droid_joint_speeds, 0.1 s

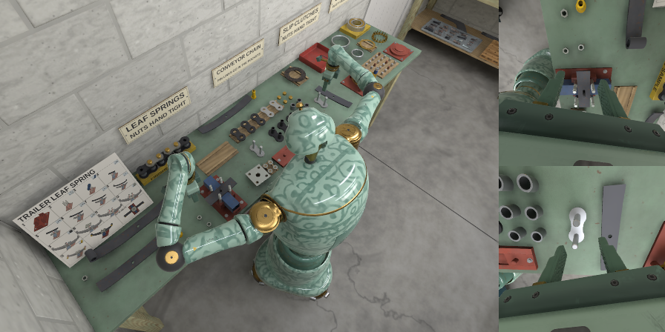R joints 93 83 -78 71 126 -114 11, 439 -632 126, 0 1 -100, 26 -97 -1, 53. L joints 116 75 -79 126 -123 137 -103, 380 333 240, -1 -1 -100, 97 -26 -1, 55. Torso joints 245. Base. Camera -142 536 1268, 38 -37 -85, -70 -71 0

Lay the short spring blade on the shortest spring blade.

[-0.26, -0.05, -0.02, -0.73, -0.14, 0.43, -0.50, 0.52, 0.00, 0.01, 0.00, 0.00, 0.00, 0.00, 0.00, 0.50, 0.000, 0.000, 0.000, 0.00]
